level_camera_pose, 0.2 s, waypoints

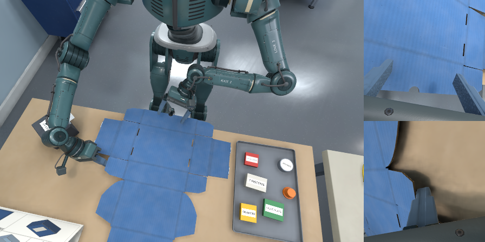R -296 736 147, 54 80 -25, -82 57 7, 0. L -41 695 339, -45 78 -44, -89 -39 22, 96. Base. Camera 757, 1 91 41, 100 -1 0
R426684287554580475418557507000 L490674335455578456411461522096 B500500500

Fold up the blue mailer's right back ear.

R426684287554580475418557506001 L491674324467587463406473520095
